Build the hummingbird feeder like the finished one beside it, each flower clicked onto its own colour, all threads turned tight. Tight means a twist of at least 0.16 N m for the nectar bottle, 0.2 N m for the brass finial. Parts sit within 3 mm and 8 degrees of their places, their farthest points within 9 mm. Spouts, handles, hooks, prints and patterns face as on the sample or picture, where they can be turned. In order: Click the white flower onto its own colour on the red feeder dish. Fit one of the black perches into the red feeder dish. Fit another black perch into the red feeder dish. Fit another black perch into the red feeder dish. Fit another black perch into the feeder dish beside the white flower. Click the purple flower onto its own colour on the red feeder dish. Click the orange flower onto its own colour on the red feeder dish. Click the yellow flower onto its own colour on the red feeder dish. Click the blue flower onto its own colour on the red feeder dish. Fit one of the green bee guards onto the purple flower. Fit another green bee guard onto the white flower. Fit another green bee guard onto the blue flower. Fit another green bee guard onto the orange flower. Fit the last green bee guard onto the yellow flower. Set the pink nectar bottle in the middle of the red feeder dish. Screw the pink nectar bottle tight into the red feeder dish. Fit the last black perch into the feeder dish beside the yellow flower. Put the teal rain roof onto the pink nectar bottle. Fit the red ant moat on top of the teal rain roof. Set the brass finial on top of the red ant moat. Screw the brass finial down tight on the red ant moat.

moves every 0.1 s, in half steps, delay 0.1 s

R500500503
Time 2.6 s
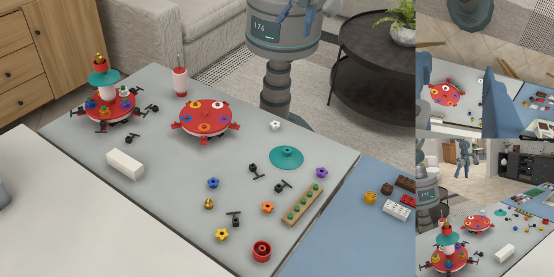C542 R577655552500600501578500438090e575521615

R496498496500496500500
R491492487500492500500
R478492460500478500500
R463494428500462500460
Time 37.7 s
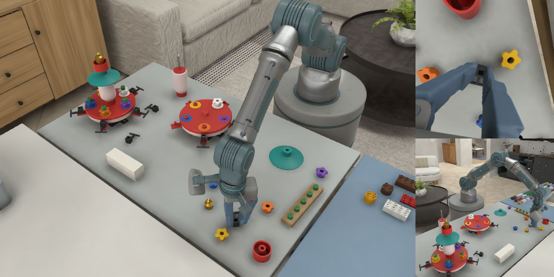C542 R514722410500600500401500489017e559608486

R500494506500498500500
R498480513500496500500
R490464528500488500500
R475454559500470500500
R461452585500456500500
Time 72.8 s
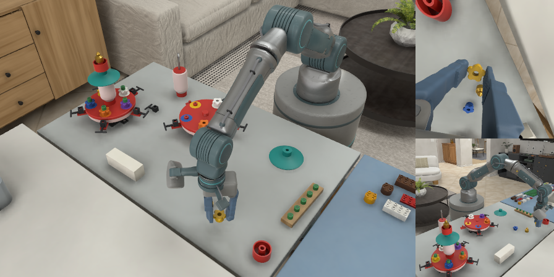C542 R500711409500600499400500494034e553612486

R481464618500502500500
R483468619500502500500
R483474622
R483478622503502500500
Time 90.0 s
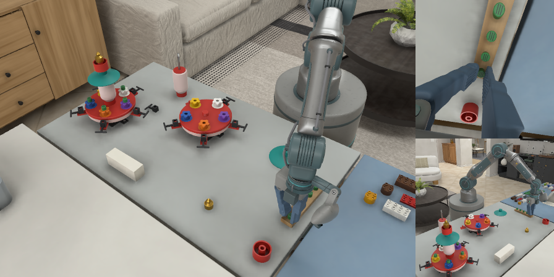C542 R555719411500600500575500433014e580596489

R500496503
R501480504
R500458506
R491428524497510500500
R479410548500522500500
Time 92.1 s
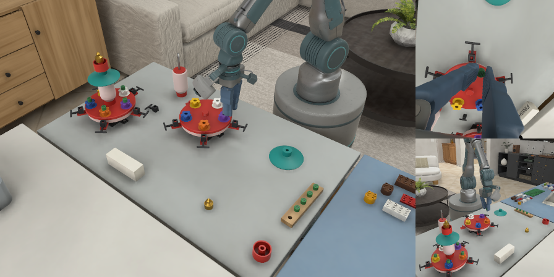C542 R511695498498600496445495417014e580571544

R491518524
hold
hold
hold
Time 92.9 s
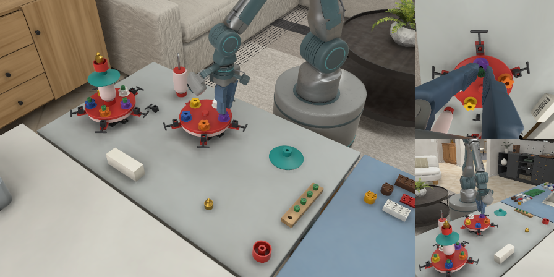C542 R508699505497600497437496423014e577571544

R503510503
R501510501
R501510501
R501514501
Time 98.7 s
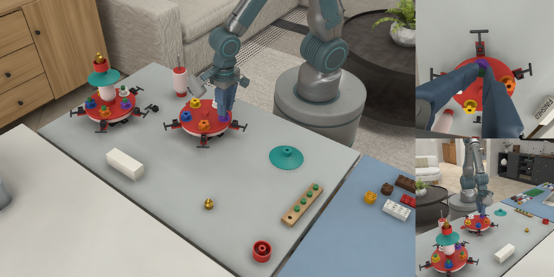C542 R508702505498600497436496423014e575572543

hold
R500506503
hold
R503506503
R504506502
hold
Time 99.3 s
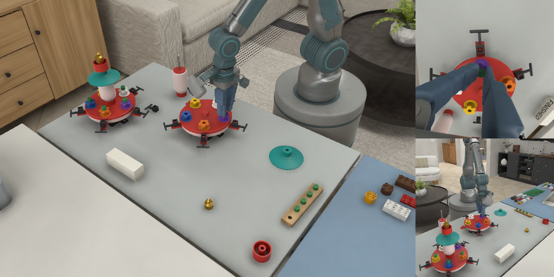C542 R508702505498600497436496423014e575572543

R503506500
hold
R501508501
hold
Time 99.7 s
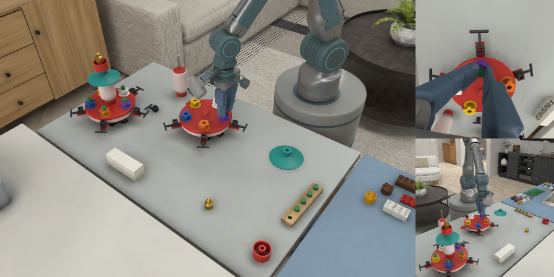C542 R508703505498600497436496423014e575572543

R501508501
R503510503
R503512503
R503514503
R503514503501500499500
hold
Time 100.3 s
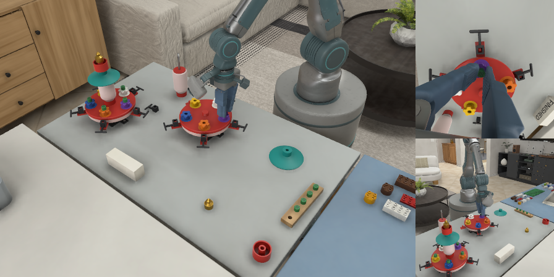C542 R508703505497600497437496423014e574572543

hold
R504514502
R503512503
R503510503
R503508503
R504506504
R505506503
R506506500
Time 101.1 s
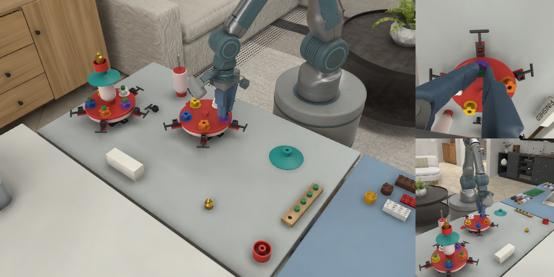C542 R508703505498600497436497423014e574572543

R503506500
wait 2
R500506500
hold
R500506503
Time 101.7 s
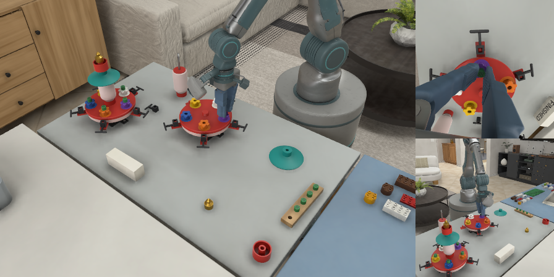C542 R508703505498600498436497423014e574572543

hold
R498506504
R500506506
R502506506
hold
R504506507
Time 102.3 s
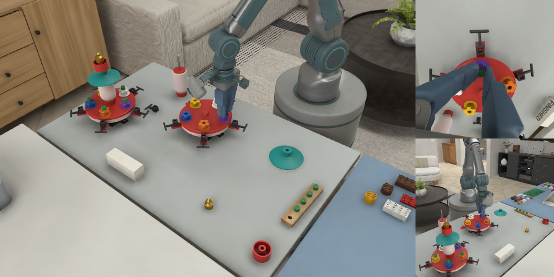C542 R508703505498600497436497423014e574572543

R505506506
R507506505
R508508503
hold
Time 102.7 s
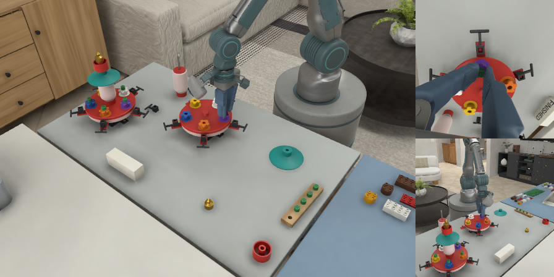C542 R508703505498600497437496423014e575572543

R508506501
R507506499
R509508498
R506508498
R504506496
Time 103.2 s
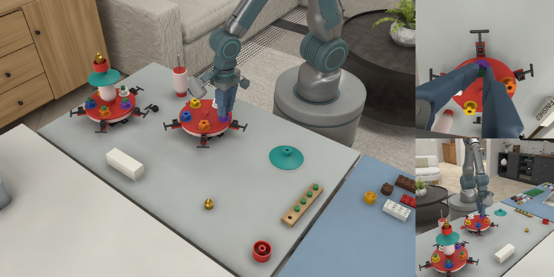C542 R508703505498600498437497423014e575572543

R503506495
hold
R499506496
R497506497
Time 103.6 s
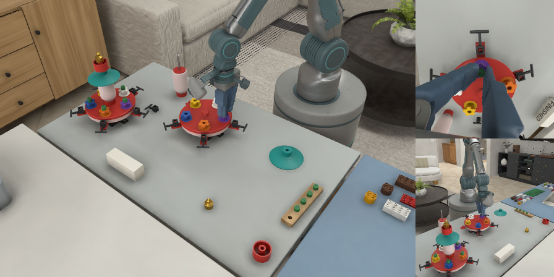C542 R508703505498600498437497423014e574572542

R497506500499498501500
R500506503
R501506504499498501500
R502506506
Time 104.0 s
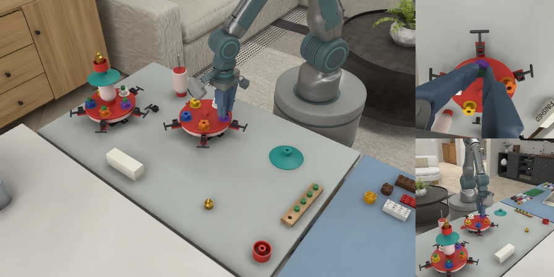C542 R508703505498600498437497422014e574572542

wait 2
R502506506
R501506507
hold
R499506508
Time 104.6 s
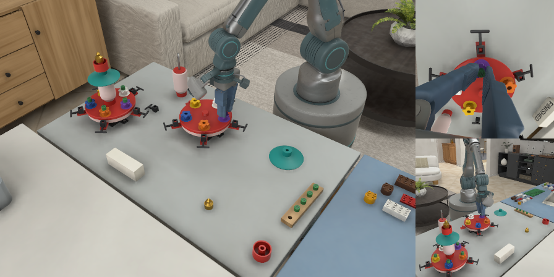C542 R508703505498600497438497422014e574572543

hold
R501506510
R501506513
R501508513
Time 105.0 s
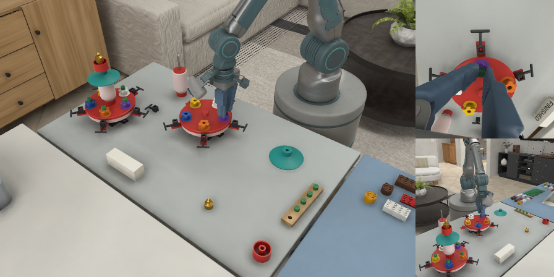C542 R508703505498600497438496422014e574572543

R502508511
R504508504
R504510504499500499500
hold
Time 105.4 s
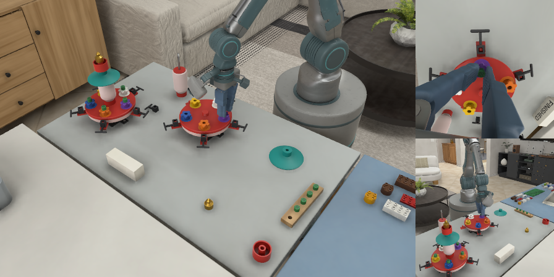C542 R508703505498600497438496422014e575572543

R503512503
R501502501500500500500
hold
hold
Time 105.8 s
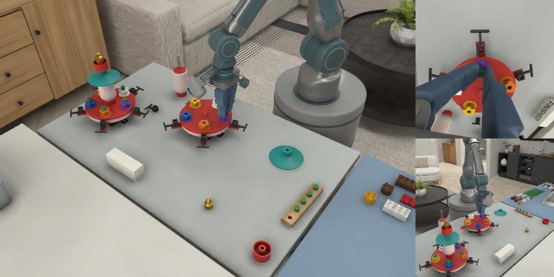C542 R508703505498600496437496422014e574572543

hold
hold
R501502501500500500511
hold
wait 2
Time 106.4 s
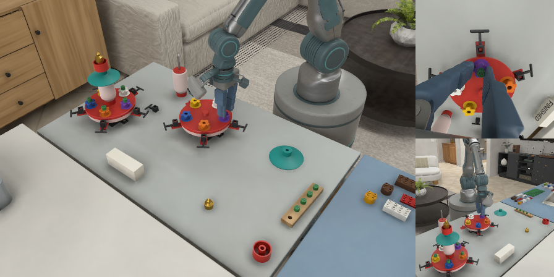C542 R508703505498600496437496422025e574572543

R504494502
R504480499
R512464489501494501500
R532456469501480501500
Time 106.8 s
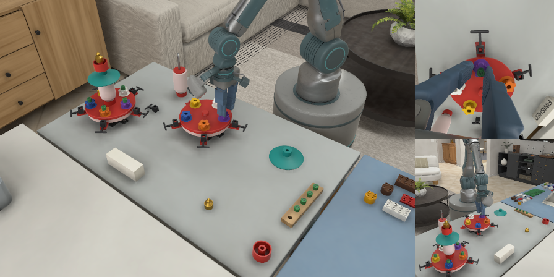C542 R508701505498600496437496422025e576572544

R554460447501464501500
R574476429500454500500
R586494419500448500500
R589506416500446500500
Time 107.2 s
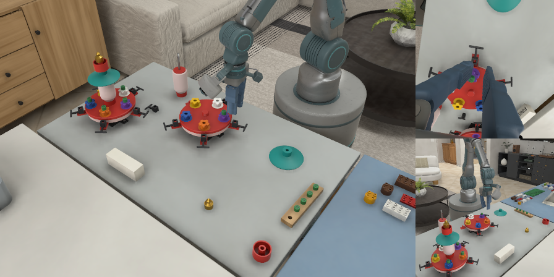C542 R518693494498600497457496410025e584570545

R589514416501446499500
R586518416501448499500
R586522416500448500500
R587526418499448499500
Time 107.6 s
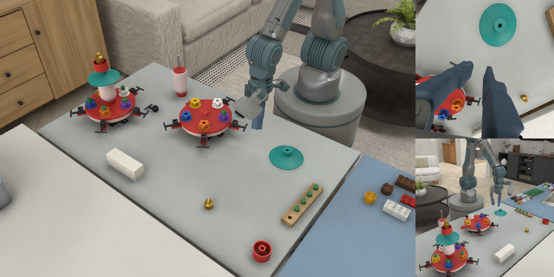C542 R536695477498600498495498400025e587570540

R587528418500448497500
R586530416500448497500
R587532418499448499500
R586534419499448499500
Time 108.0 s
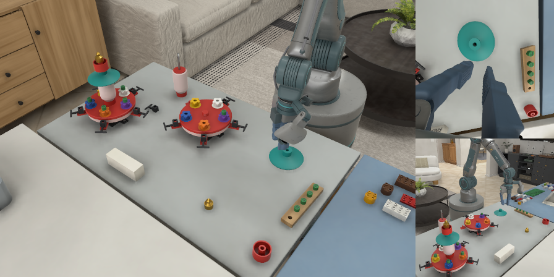C542 R554701460499600499533500406025e588572530

R584536420500448497500
R580538424500452497500
R568536438499460499500
R546530459499472499500
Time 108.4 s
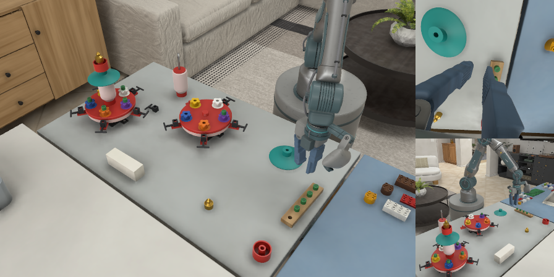C542 R572708443500600500565500424025e591577515

R524522479499484499500
R509512492
hold
hold
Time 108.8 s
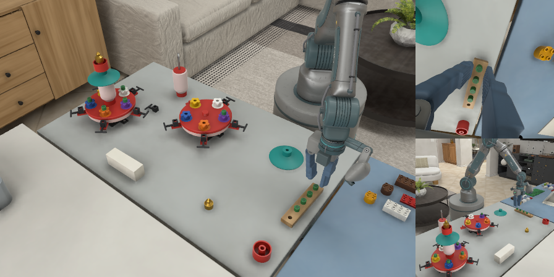C542 R578712437500600500575500434025e592580509

hold
hold
R500502503
R498502504
hold
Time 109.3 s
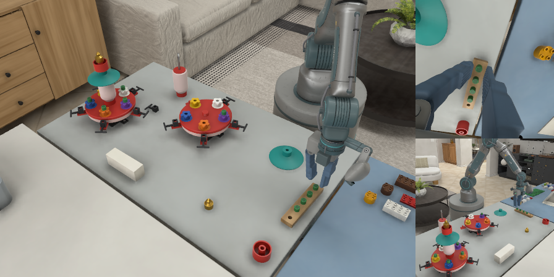C542 R578712437500600499575500434025e592580509

hold
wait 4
R499510501
R499518501
R499522501
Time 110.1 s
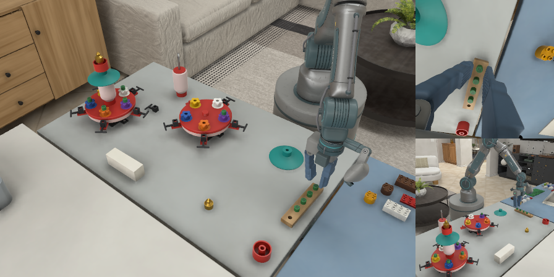C542 R578714437500600499575500434025e592580508

R500520503500502500500
R498518504
R498516504
R498512504
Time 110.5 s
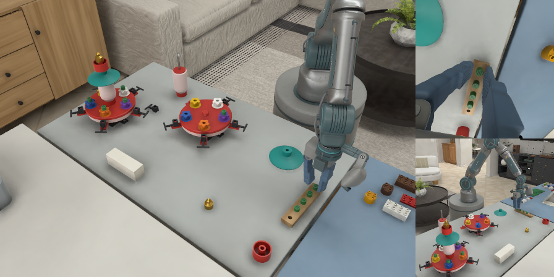C542 R577718437500600500575500433025e591582505

R498506504500500500475
R500502503
hold
hold
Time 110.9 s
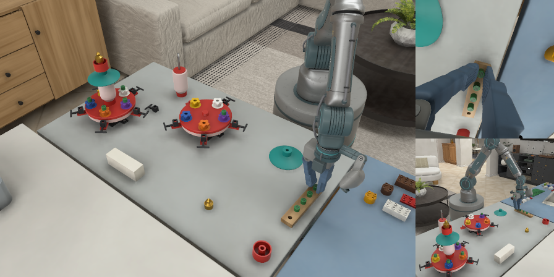C542 R577719437500600500575500433013e591582504

R501498504
R501482504
R498464510500496500500
R487444533500486500500
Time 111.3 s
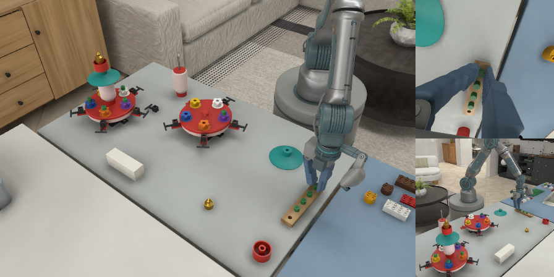C542 R577716437500600500575500434013e591582505

R471434561500476500500
R456440587500464500500
R447454600503456500500
R441466605503454500500
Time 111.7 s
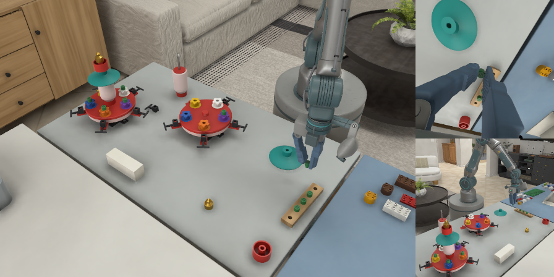C542 R570704451501600499587499451013e591574521

R438474608503452500500
R434478609503450500500
R431482606503450500500
R427486605504452502500
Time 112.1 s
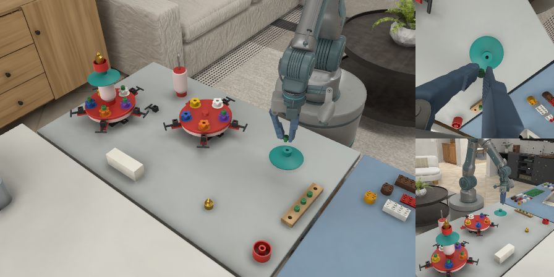C542 R556698473502600499599498485013e591570539

R424488604504452502500
R423490603503450500500
R421492601503450500500
R417496600503450500500
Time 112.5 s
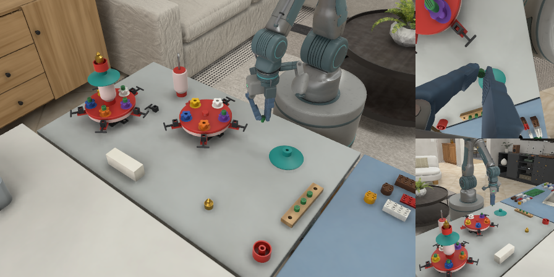C542 R540696493503600500598497522013e593568548

R413498598504450502500
R411502595504450502500
R411504592503450500500
R411510589503452500500
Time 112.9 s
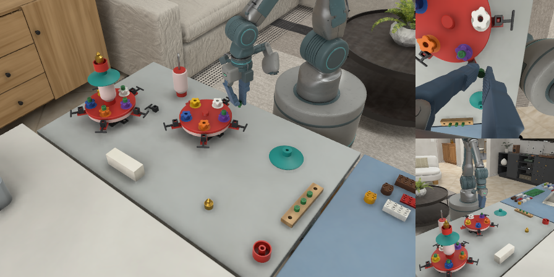C542 R521695513503600501583497556013e589569550

R417514581503456500500
R440520559503468500500
R464522535501482501500
R484516515501492501500
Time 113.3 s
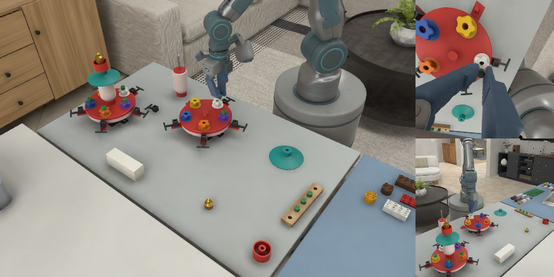C542 R506698526504600502564496576013e578571549

hold
hold
hold
R503500503
hold
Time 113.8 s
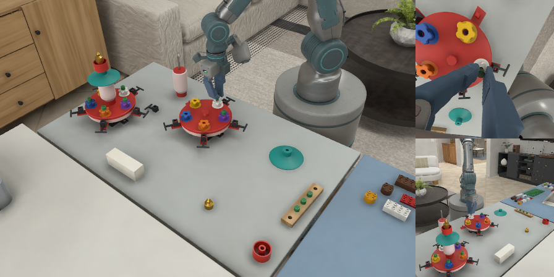C542 R505699527503600503563496578013e575571549

hold
R504500502
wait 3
R504502502499500501500
R503504500497500503500
R503506500498500504500
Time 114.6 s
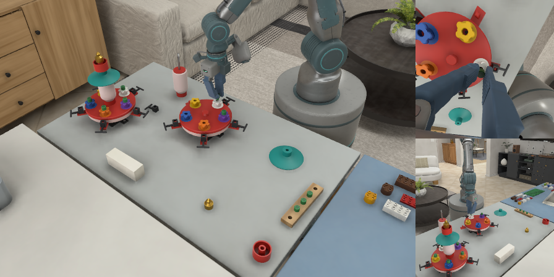C542 R505699527503600503563496578013e576571549

R501508501
R503510500499500501500
R501510501
R503510503
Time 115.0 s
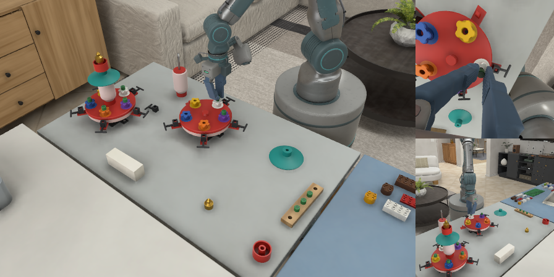C542 R505701527501600502563498578013e575571549

R504512502
R504514502
R504514502
R504514502
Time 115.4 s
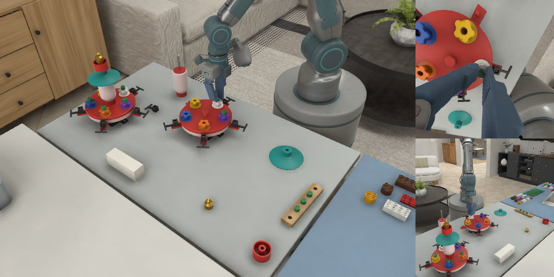C542 R505702527501600501563499578013e574571549

R504518502
R503502500500500500500
hold
hold
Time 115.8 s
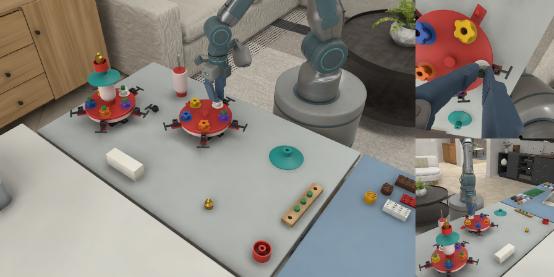C542 R505703527501600501563499578013e574571549

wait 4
R504504502
R503508503
R503514503
R504518502
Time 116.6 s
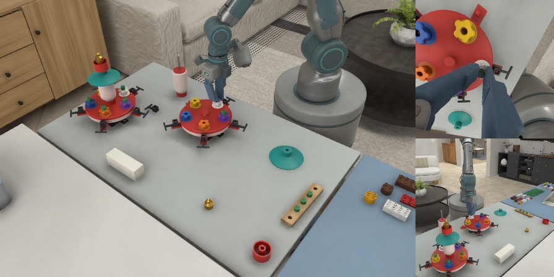C542 R505703527501600501563499578013e574571549

R504522502
R504528502
R503502500
R504502502
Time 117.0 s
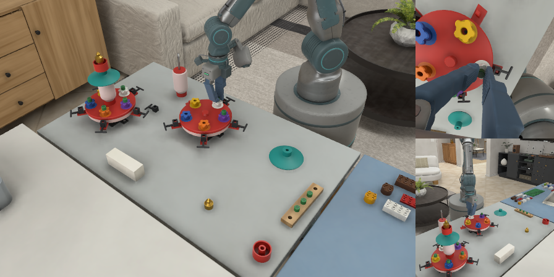C542 R505703527500600501563499578013e574571549

hold
hold
hold
hold
R504502504500500500511
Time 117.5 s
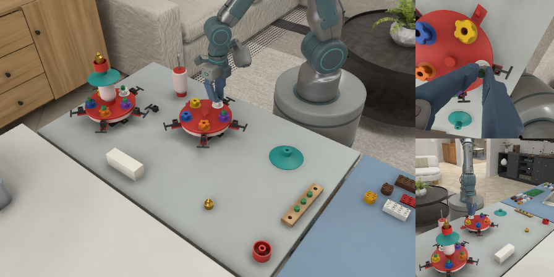C542 R505703527501600501563499578013e574571549

hold
R504502502500500497500
hold
R503494503500500500500
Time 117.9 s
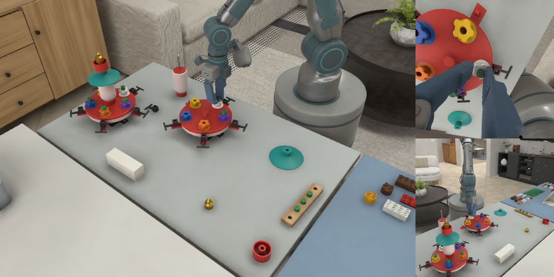C542 R505703527502600501563498578024e574572549

R504478504
R510464496500496500500
R524462473500486500500
R540470446500474500500
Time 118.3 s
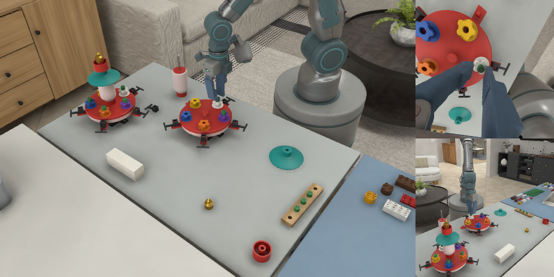C542 R506698526502600501561498579024e577571550

R555484420499464501500
R564496403497456500500
R569506397499452499500
R569512397499452499503
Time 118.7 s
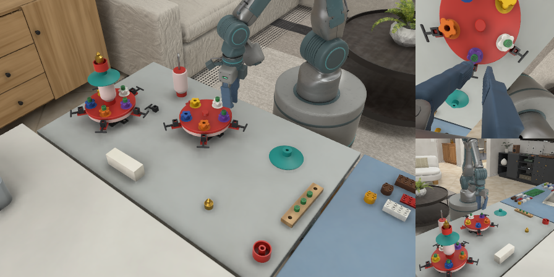C542 R518695509501600502537498593024e585569548

R572516397496452498503
R572518397496452498503
R569520397497452500500
R569522397497452500500
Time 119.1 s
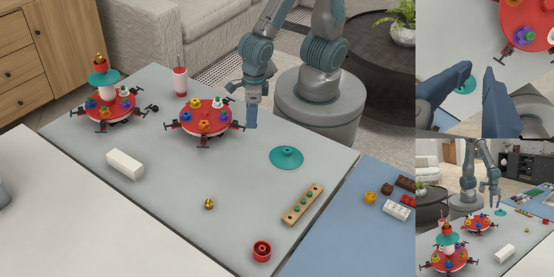C542 R532698487500600502503498600027e586570543

R569522397496452498500
R570524398497452497500
R569526397497452497500
R569528397497452500500
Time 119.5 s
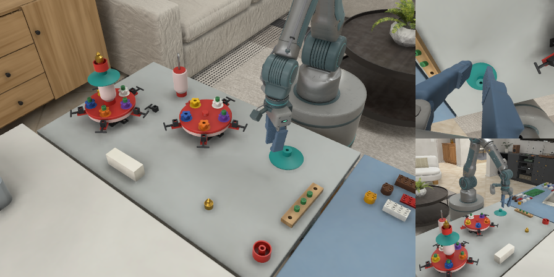C542 R547702465500600502468499595027e585572532

R569530397497452500500
R567530401497454500500
R564532406499456499500
R555530420497462497500
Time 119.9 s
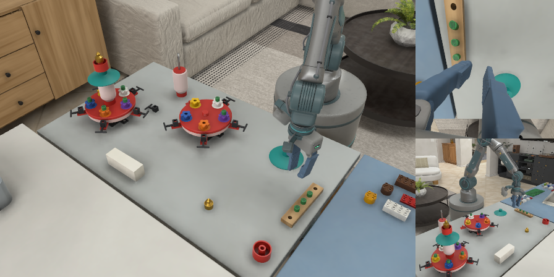C542 R561708444499600501438499578027e586577517

R537526446496474498500
R520518471497486500500
R508510491
hold
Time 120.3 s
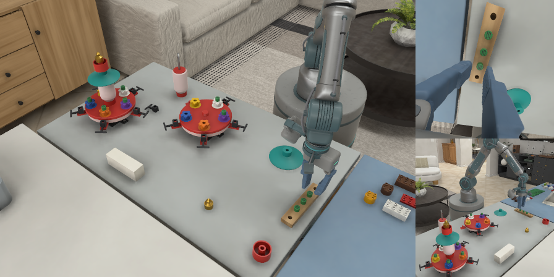C542 R568712434500600500425499567027e588582506

hold
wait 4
R500500503
hold
hold
